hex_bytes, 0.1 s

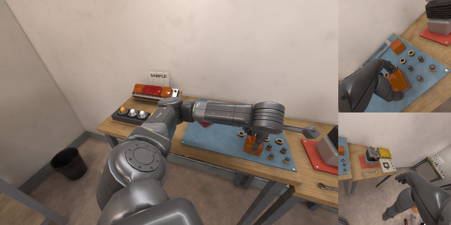R 394 148 2, 0 100 0, 93 0 36, 96, tips 15 -12 123, 21 106 124, 4 106 125, -13 107 122, -28 104 102. L 302 444 360, 0 100 0, -50 0 -87, 59, tips 15 -8 125, 24 -82 125, 6 -83 125, -10 -40 66, -21 -39 60. Base. Head 69 36. Camera 484, -5 60 79, 100 8 0

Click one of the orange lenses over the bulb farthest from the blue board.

80080080080080080000080080080080080080080080080080080080080080080080080080080080080073A8007EC800800814800800814800800800800800800800800800800800800
